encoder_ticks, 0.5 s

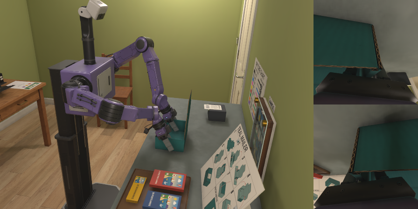R joints 92 36 65 110 -109 -80 108, 538 -124 28, 53 -8 -84, -2 99 -11, 40. L joints 129 -7 22 108 -98 -32 124, 535 107 26, 51 10 -85, -1 99 11, 40. Torso joints 773. Base. Camera 693 -1318 795, -18 90 -40, 98 20 2
3098,2458,2790,3298,809,1137,3282,40,3514,1965,2299,3277,936,1684,3463,40,773,0,0,2048

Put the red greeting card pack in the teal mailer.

3182,2571,2888,3358,1069,1138,3167,40,3606,2288,2405,3312,1358,1605,2925,40,773,0,0,2048
